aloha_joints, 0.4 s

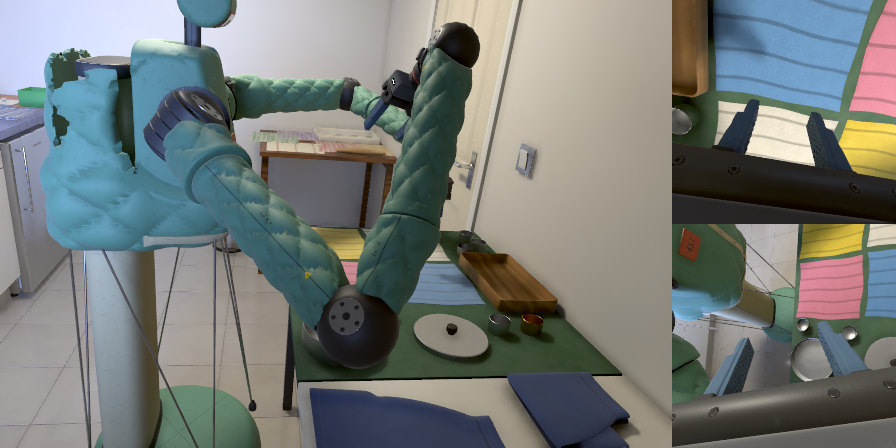R joints 54 52 -14 127 -45 112 -15, 477 -281 482, -35 52 -78, 93 26 -25, 70. L joints 93 37 -102 108 -88 72 -24, 733 62 153, -1 -14 -99, -100 6 0, 53. Torso joints 692. Base. Camera 226 -1238 646, 16 92 -36, 99 -14 9
[1.626, 0.649, -1.784, 1.877, -1.536, 1.255, -0.419, 0.48, 0.939, 0.916, -0.249, 2.217, -0.782, 1.953, -0.260, 0.64, 0.692, 0.000, 0.000, 0.000]

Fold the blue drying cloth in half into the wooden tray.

[1.614, 0.664, -1.794, 1.887, -1.555, 1.237, -0.363, 0.48, 1.024, 1.089, -0.580, 2.179, -1.044, 1.819, -0.489, 0.57, 0.692, 0.000, 0.000, 0.001]
